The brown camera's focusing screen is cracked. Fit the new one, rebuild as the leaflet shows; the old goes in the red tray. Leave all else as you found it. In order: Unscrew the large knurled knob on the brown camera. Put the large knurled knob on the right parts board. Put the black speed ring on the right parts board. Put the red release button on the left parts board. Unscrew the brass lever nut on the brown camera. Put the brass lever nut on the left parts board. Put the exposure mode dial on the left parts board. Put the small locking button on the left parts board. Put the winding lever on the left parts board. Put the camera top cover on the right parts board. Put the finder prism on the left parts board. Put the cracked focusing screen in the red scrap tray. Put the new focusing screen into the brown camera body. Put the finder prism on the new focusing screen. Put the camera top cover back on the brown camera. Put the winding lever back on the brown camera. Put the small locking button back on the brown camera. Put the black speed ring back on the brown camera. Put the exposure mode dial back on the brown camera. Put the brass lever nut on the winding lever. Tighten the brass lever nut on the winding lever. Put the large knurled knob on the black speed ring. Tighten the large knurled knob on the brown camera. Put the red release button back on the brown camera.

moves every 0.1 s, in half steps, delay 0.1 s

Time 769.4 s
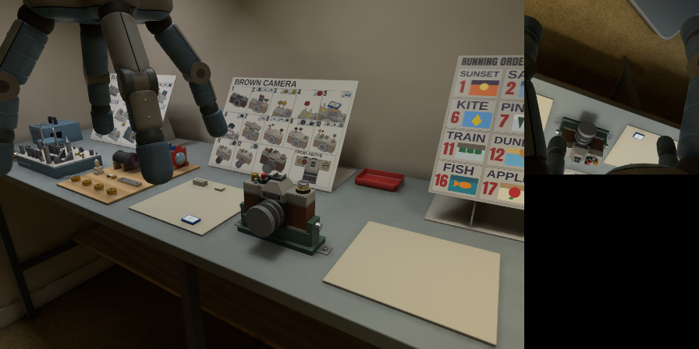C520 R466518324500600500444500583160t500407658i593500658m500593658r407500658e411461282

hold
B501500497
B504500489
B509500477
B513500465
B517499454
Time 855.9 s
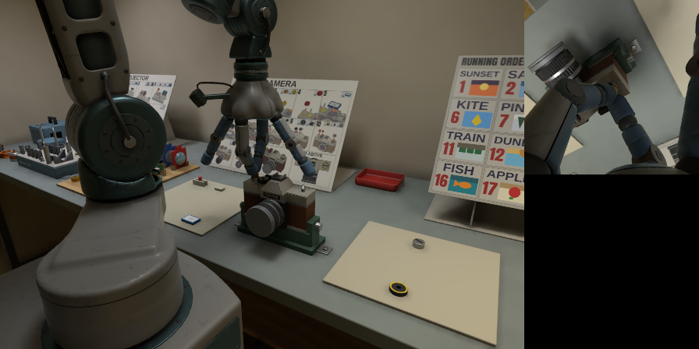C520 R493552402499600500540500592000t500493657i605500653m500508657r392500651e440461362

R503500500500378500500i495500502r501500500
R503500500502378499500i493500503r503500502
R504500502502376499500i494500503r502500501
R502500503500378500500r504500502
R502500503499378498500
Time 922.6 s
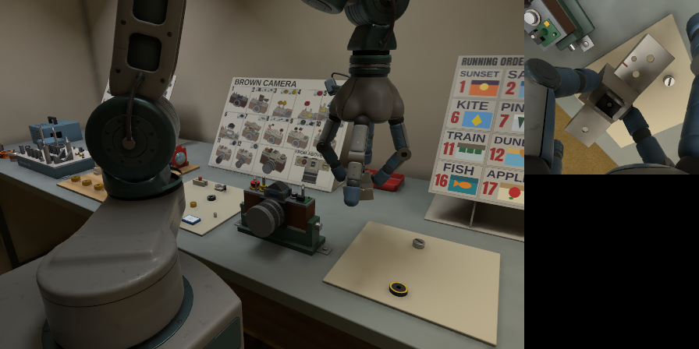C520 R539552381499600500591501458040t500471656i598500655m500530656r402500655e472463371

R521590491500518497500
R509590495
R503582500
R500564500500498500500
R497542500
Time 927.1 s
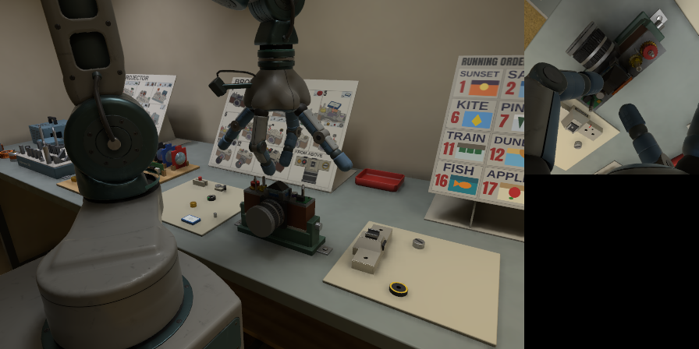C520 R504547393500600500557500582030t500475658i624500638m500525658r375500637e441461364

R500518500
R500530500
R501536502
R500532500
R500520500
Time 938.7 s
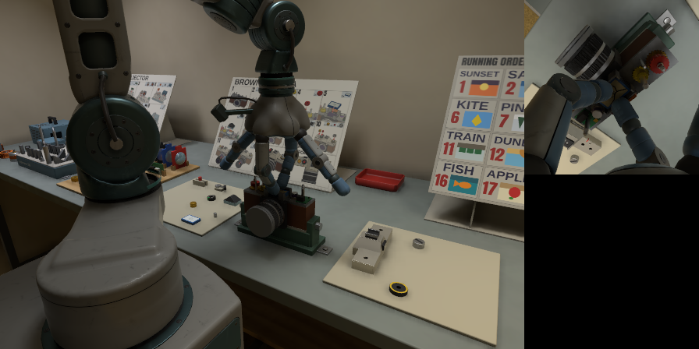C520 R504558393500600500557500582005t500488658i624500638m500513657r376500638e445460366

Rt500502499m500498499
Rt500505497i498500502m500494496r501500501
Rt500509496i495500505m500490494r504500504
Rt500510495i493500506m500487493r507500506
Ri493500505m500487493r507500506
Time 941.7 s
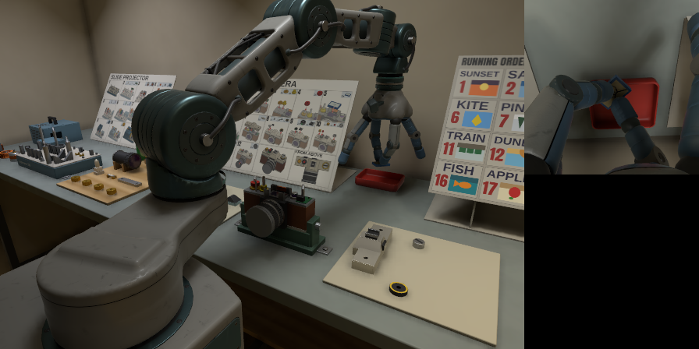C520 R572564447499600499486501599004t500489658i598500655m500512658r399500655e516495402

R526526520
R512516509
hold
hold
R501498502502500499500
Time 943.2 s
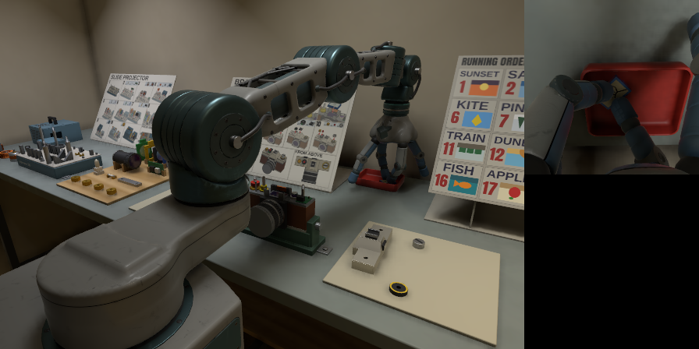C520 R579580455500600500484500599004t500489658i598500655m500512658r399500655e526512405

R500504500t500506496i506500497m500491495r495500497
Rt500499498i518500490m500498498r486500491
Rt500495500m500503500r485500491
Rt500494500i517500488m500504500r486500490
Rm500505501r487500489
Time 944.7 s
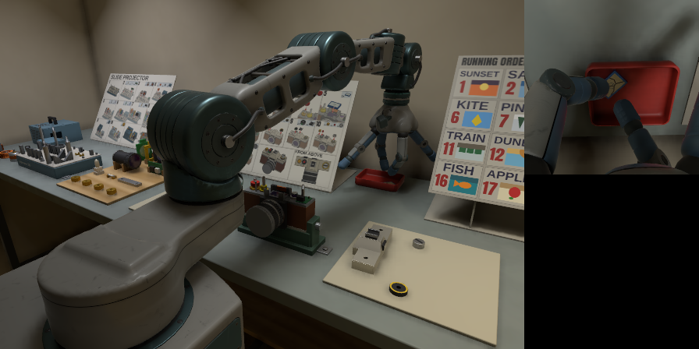C520 R576570452500600500484500599014t500483657i624500638m500516657r376500638e522503404

R411444423498510501500
R406454416498516501500
R404462413498520501500
R404466413498524501500
R400468418496528501500
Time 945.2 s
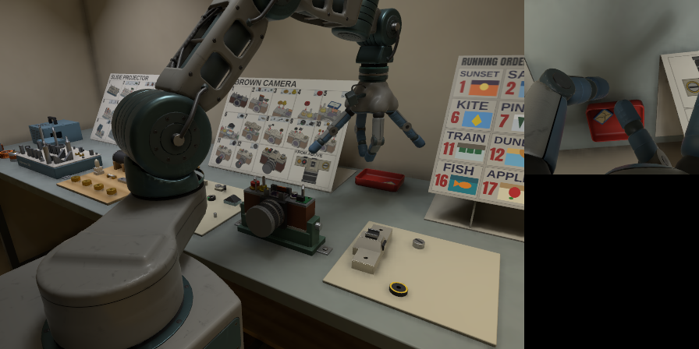C520 R557557435500600501492499600015t500483657i624500638m500517657r376500638e496476392

R397470421497528502500
R392474427497526502500
R387478434497526502500
R381484446497528502500
R377490457498528501500
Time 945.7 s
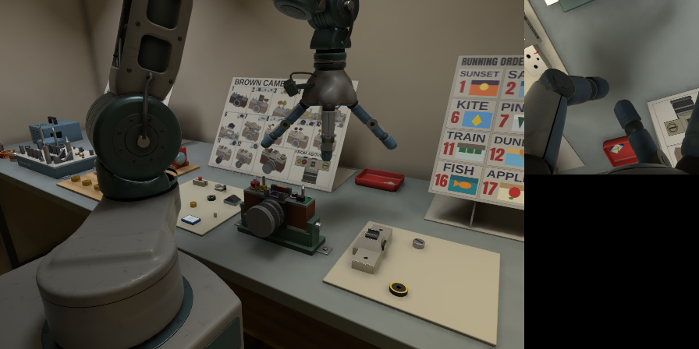C520 R527549413501600501518499598015t500483657i624500638m500517657r376500638e467463377

R372496471498528501500
R370504483497526502500
R369512496497526502500
R371518507498526501500
R372526515500526503500
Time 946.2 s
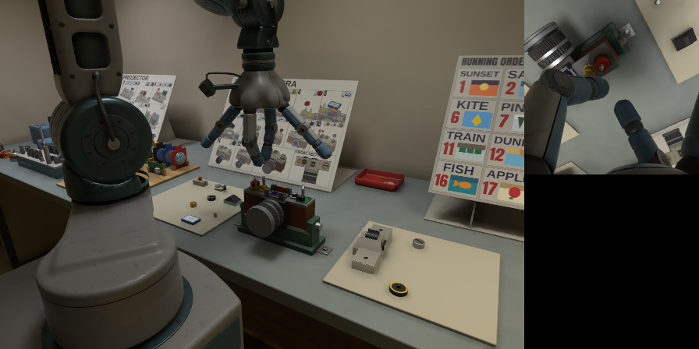C520 R494549407501600500542500591015t500483657i624500638m500517657r376500638e440460364

R376536517500524503500
R390550515500518503500e468500485
R407564515501512502500
R433570509
R464566506
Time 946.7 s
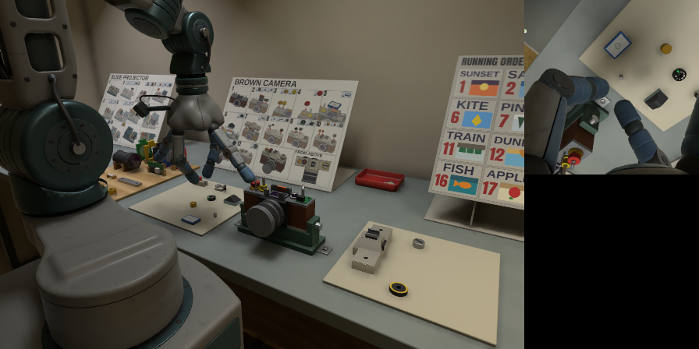C520 R463560411500600500558500581015t500483657i624500638m500517657r376500638e429461358

R484550502
R493532501500500500500
R498516501
hold
hold
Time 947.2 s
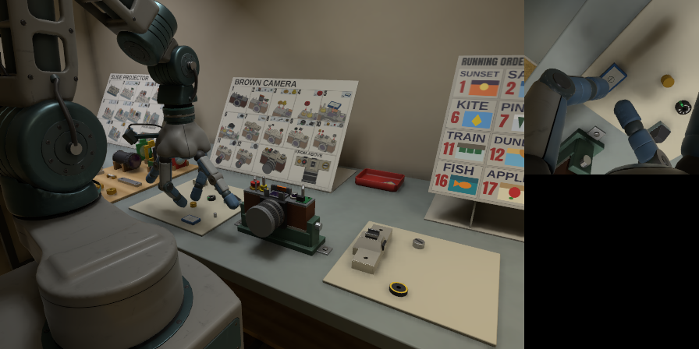C520 R458572412500600500559500581015t500483657i624500638m500517657r376500638e431461363

hold
R502508499
R502518499
R502528499
R500534500
R500528500
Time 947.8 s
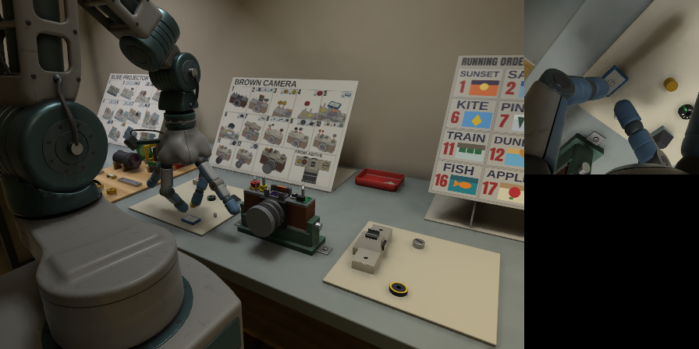C520 R458574412500600500559500581015t500483657i624500638m500517657r376500638e433461365

R500518500
R499510498
R500508500
R500504500
hold
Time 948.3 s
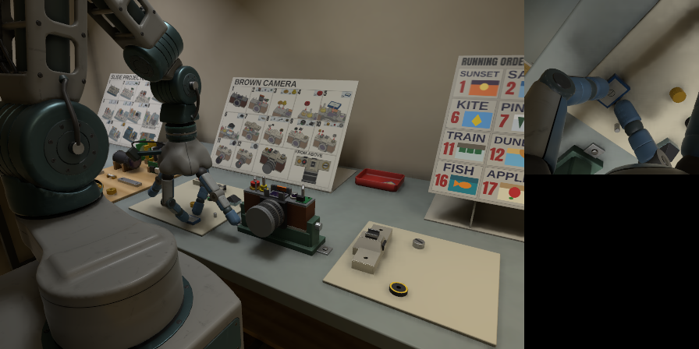C520 R458580412500600500559500581015t500483657i624500638m500517657r376500638e435462369

hold
Rt500505500m500495500
hold
Rt500505500m500495500
Rt500505500m500495500
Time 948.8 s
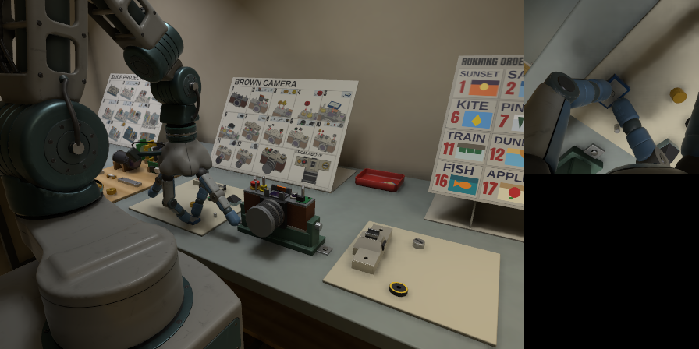C520 R458580412500600500559500581007t500487657i624500638m500514658r376500638e435462369

Rt500505500m500495500
Rt500501499m500498499
Rt500505497i499500501m500491495r502500502
Rt500509494i496500504m500485491r506500506
Rt500512493i493500506m500481488
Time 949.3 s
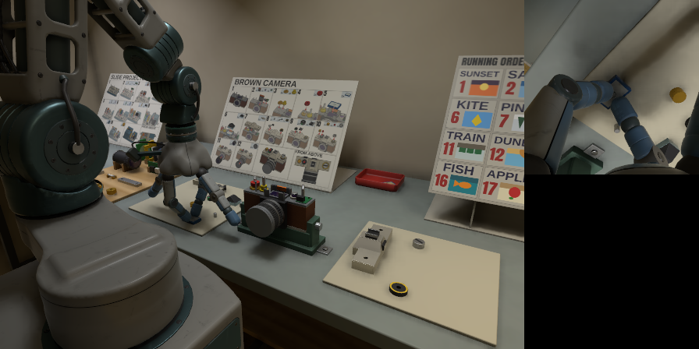C520 R458580412500600500559500581004t500489658i623500639m500512658r377500639e435462369

Ri493500506r507500506
Ri493500506r507500506
Ri493500505r507500506
Ri493500505r506500504
hold
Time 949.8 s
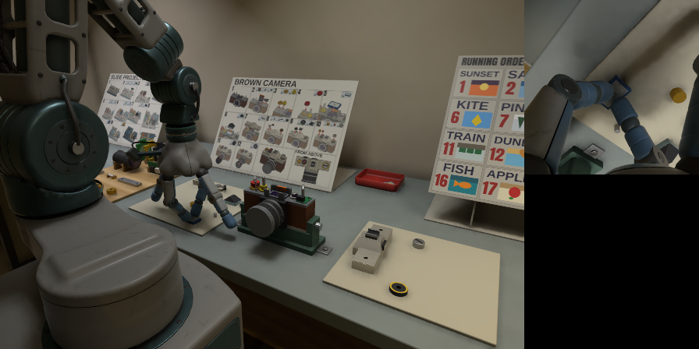C520 R458580412500600500559500581004t500489658i613500647m500512658r387500648e435462369

R500492500i493500504r502500502
R500478500r505500503
R503456498i495500503r506500503
R508432497i494500503r503500502
R518420494i494500503r504500502
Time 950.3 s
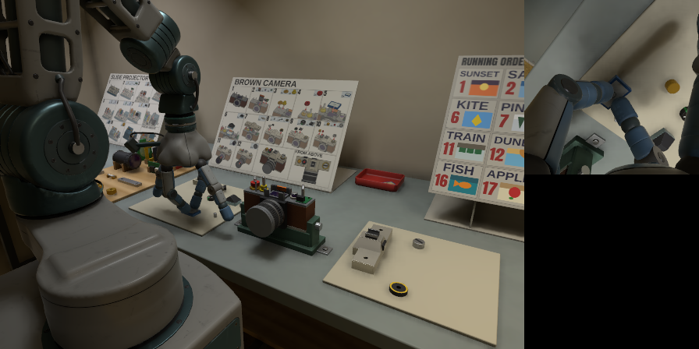C520 R458576412500600500559500581004t500489657i605500652m500512658r393500652e433461365

R527420489r505500502
R540430483i495500502r503500501
R552438479r503500502
R567446475498500501500r504500502
R578454469498498501500
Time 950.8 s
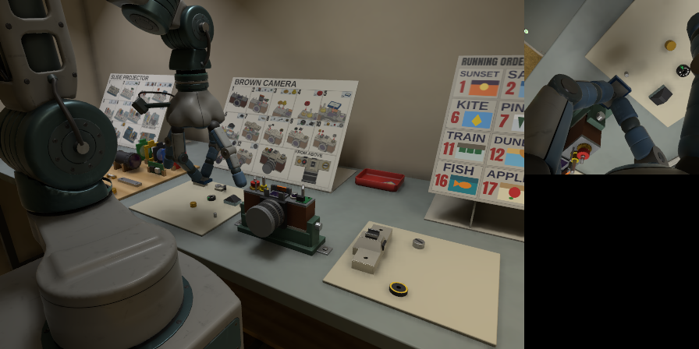C520 R466556408500600501559499581004t500489657i598500655m500512658r398500654e428461355

R591462464r502500500
R605470458r501500500
R608478456499498498500
R602488458
R582504466
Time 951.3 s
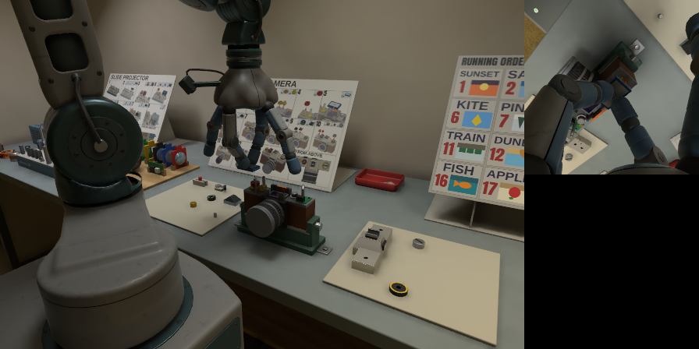C520 R493547397500600500557500582004t500489657i597500656m500512658r402500655e433461360

R558524477
R533534487
R511530494
R502520499
hold
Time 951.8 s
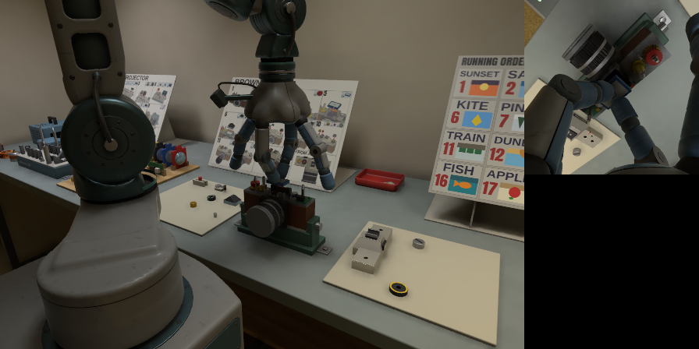C520 R504553393500600500557500582004t500489657i597500656m500512658r402500655e443461365

R500502500
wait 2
R500502500
R500504500
R499506498
R499506498
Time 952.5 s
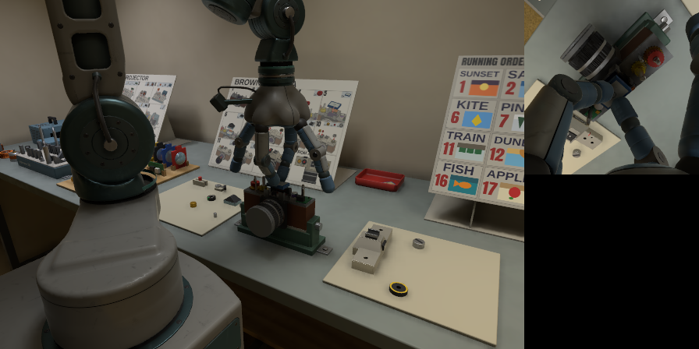C520 R504554393500600500557500582004t500489657i597500656m500512658r402500655e443461366

R500506500
R500506500
R500506500
R500506500
R500508500
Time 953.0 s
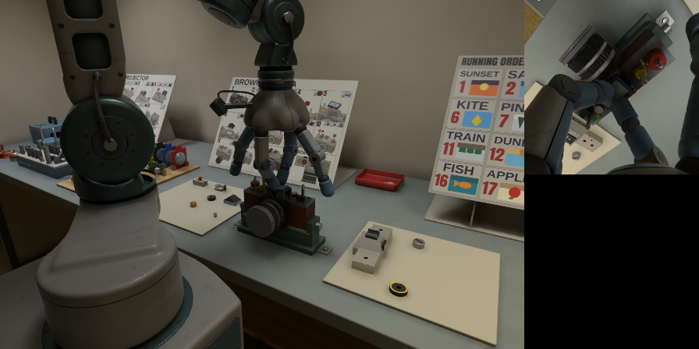C520 R504555392500600500557500582004t500489657i597500656m500512658r402500655e443461366

R500508500
R500506500
R500506500
R500506500
R500506500
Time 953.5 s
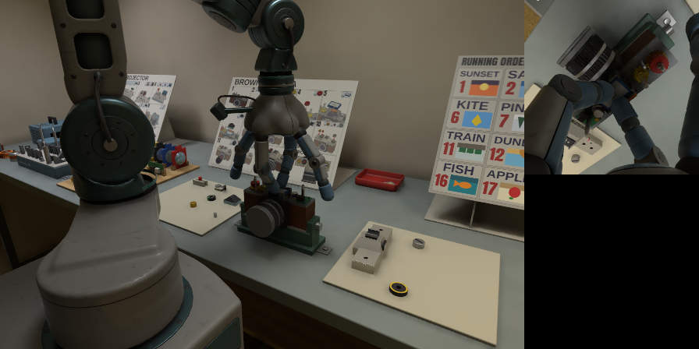C520 R504557393500600500557500582004t500489657i597500656m500512658r402500655e444461366

hold
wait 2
Rt500508495i507500497m500486492r493500497
Rt500501498i518500490m500496497r485500492
Rt500496500i521500487m500502499r478500486
Ri517500488m500504500r482500487
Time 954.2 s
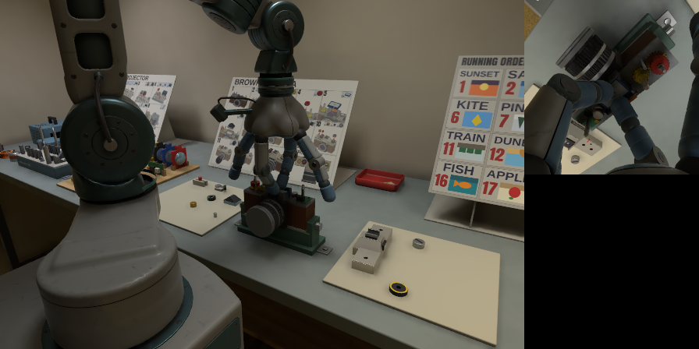C520 R504558393500600500557500582004t500489657i600500654m500512658r399500654e445461366

Rt500496501i513500490
R500498500r493500494
R500486500
R498472501m500502501
R495458507m500501500
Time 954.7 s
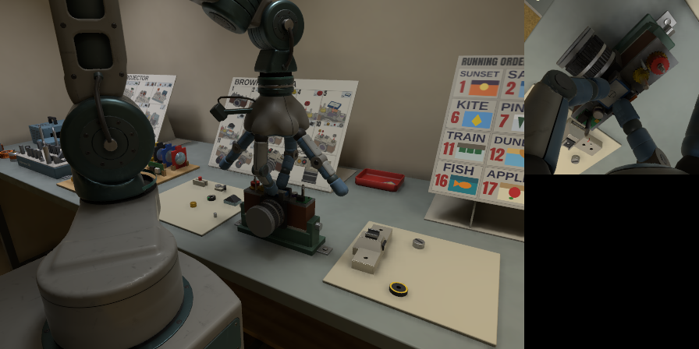C520 R504557393500600500557500582012t500484658i624500639m500515657r377500639e444461366

R489452519t500495500m500506500
R478460537t500491500m500509500
R466478554
R454498574
R447510588t500499500
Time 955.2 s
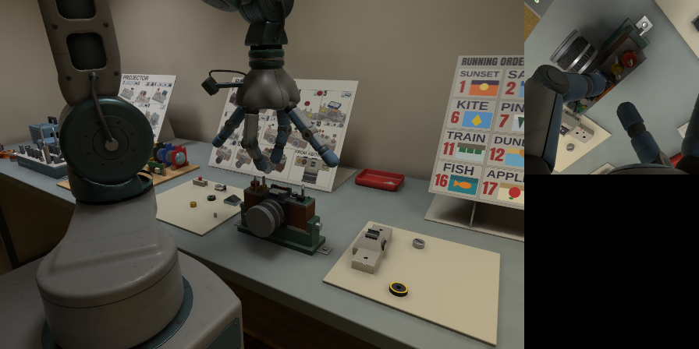C520 R500547398500600500557500582024t500478658i624500638m500521658r376500638e440461364

R445522592501498502500
R445530589
R451538580
R458544569
R466552554
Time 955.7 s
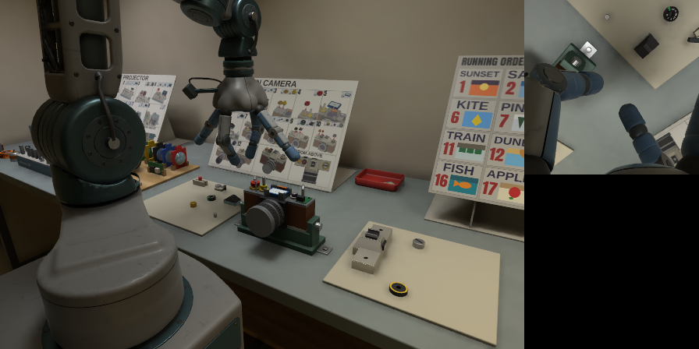C520 R486553422500600499557501582030t500476658i624500638m500525658r376500638e444461371

R473558544
R481562530
R488560520
R495546509
R500530503
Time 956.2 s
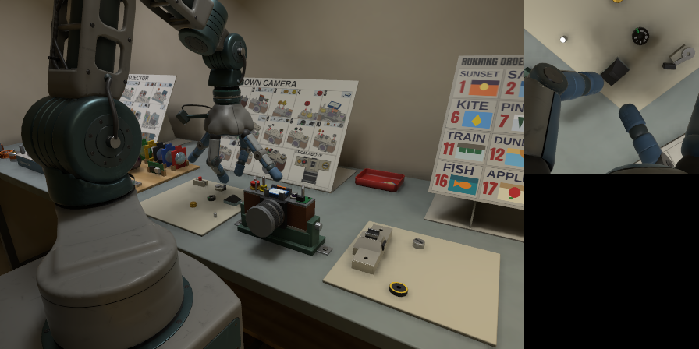C520 R479568433500600499557501582030t500476658i624500638m500525658r376500638e448464381

R500514500
hold
hold
R502508499
R502518499
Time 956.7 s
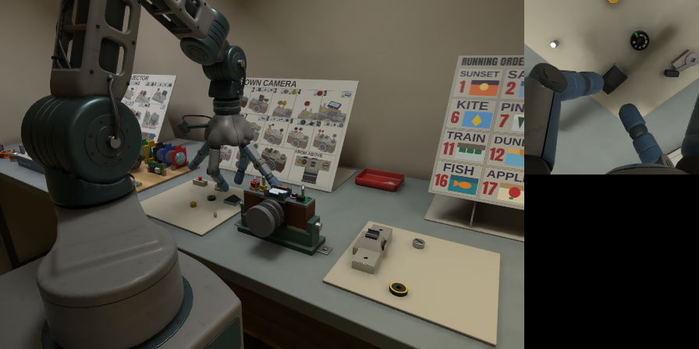C520 R479572433500600500557500582030t500476658i624500638m500525658r376500638e449465383

R500530500
R500534500
R500530500
R500520500
R499510498
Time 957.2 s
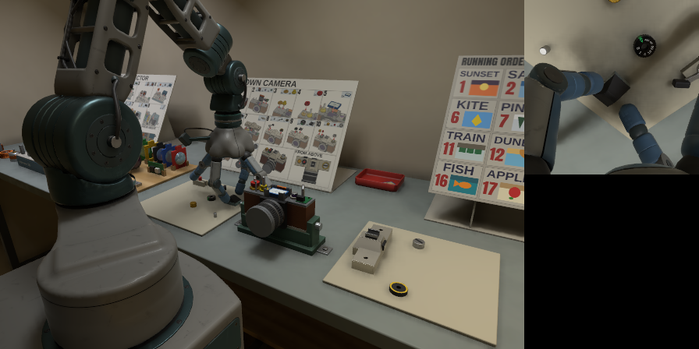C520 R479579433500600500557500582030t500476658i624500638m500525658r376500638e451467387

R500506500
Re494506499
hold
hold
Rt500505500m500494500
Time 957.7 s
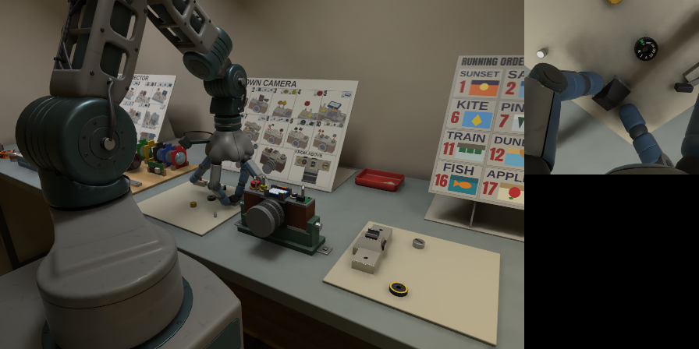C520 R479581433500600500557500582030t500476658i624500638m500525658r376500638e451468387

hold
Rt500506500
Rt500506500m500494500
Rt500506500m500494500
Rt500502499m500498499
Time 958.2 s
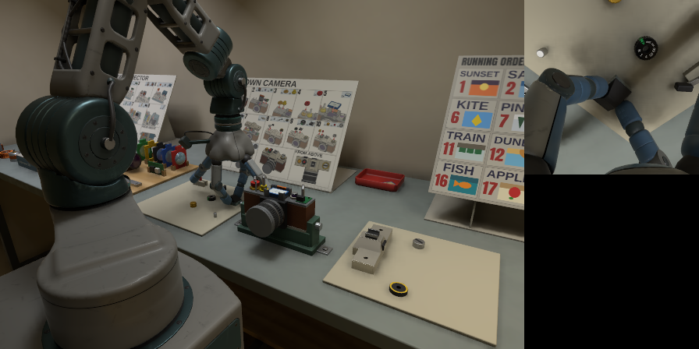C520 R479581433500600500557500582017t500482658i624500638m500519658r376500638e451468387

Rt500504497i498500501m500493496r501500501
Rt500505496i495500505m500491494r505500505
Rt500506497i493500506m500490495r507500506
Ri493500505m500491496r507500506
Ri493500505r507500505
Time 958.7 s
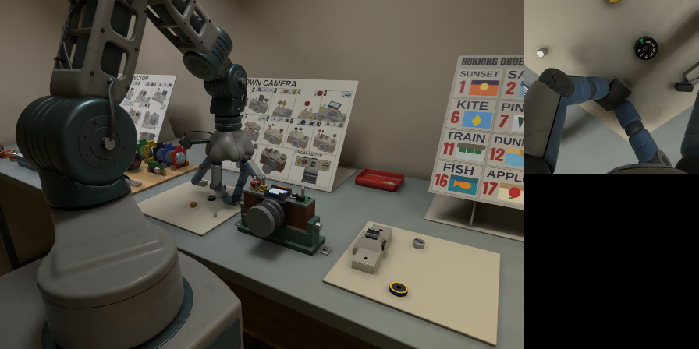C520 R479581433500600500557500582015t500483657i619500643m500518657r381500643e451468387

Ri493500505r506500505
Ri493500505r506500504
Ri493500505r506500504
R500492500i493500505r503500502
R500478500i493500504r504500503
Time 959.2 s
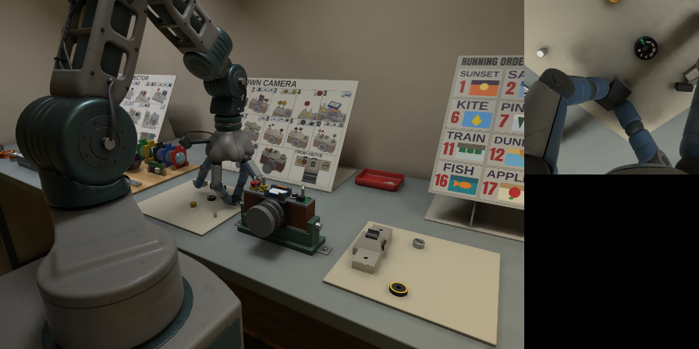C520 R479581433500600500557500582015t500483657i609500650m500518658r390500649e451468387

R500456497
R505432493i498500501r502500501
R509420485i498500501r497500498
R514422476
R521428465r499500499
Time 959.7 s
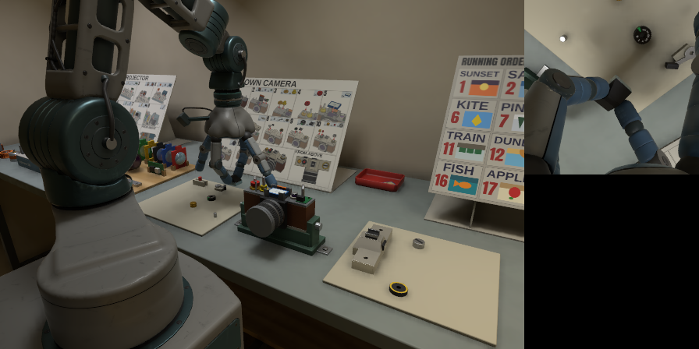C520 R480566431500600500557500582015t500483657i603500653m500518658r391500650e447464380

R531434455r499500499
R538444442
R542454431r502500501
R551462419r504500502
R559468407
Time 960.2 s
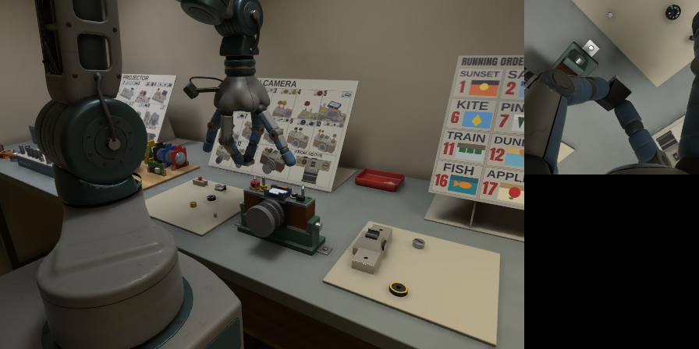C520 R489550417500600501557499582015t500483657i602500654m500518658r391500650e443461368

R561478403r504500503
R558490409r505500503
R547506427
R532526450r500500499
R516536472t500505498r500500499
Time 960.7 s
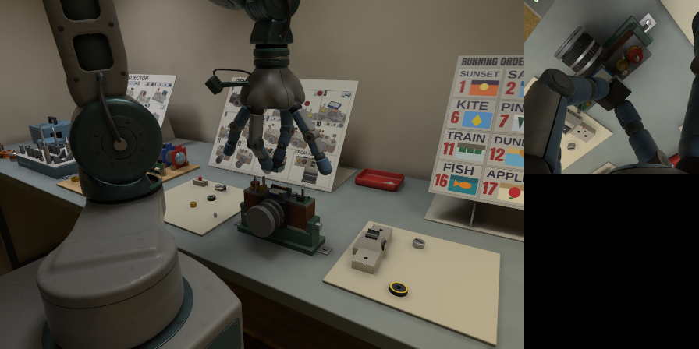C520 R503548395499600501557500582015t500483657i602500654m500518658r398500654e441461364

R507532489r501500500
R502520499
hold
R500502500
hold
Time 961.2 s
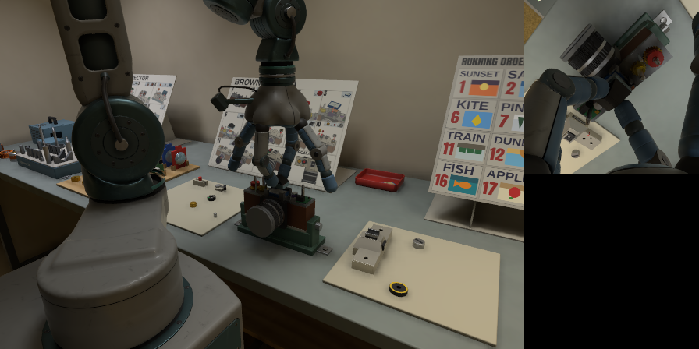C520 R504553393500600500557500582015t500483657i602500654m500518658r398500653e443461365

hold
R500500500
R500502500500502500500
R499506498
R499506498
R500506500
R500506500
